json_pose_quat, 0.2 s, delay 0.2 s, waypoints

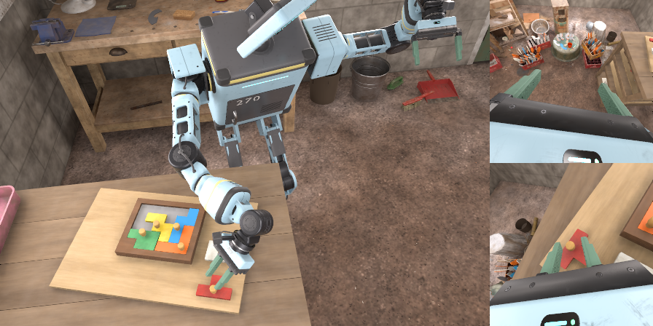R 710 -351 73, 21 -70 -69, -96 -29 0, 38. L 386 496 370, 75 -23 -62, -39 -91 -13, 110. Base. Camera 1222 -361 1078, -66 16 -74, 31 95 -6
{"right": {"position": [0.710, -0.351, 0.073], "rotation": [0.236, 0.737, -0.548, 0.317], "gripper": 0.038}, "left": {"position": [0.386, 0.496, 0.370], "rotation": [0.027, 0.877, -0.207, 0.433], "gripper": 0.110}, "base": [0.000, 0.000, 0.000]}

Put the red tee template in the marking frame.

{"right": {"position": [0.711, -0.353, 0.067], "rotation": [0.232, 0.738, -0.548, 0.319]}}
